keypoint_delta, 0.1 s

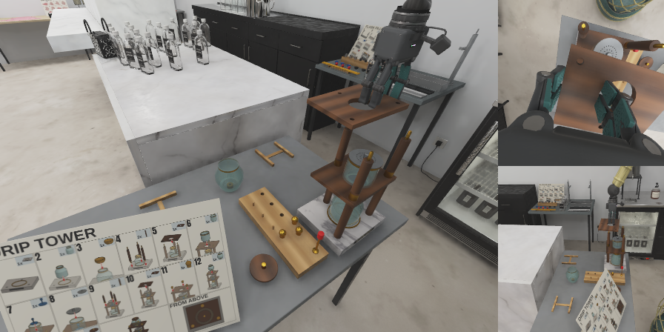R 319 227 542, 1 100 2, -88 2 -48, 60. Camera 1382, 0 64 77, 100 0 0

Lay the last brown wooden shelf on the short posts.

R516515482490501498513501498
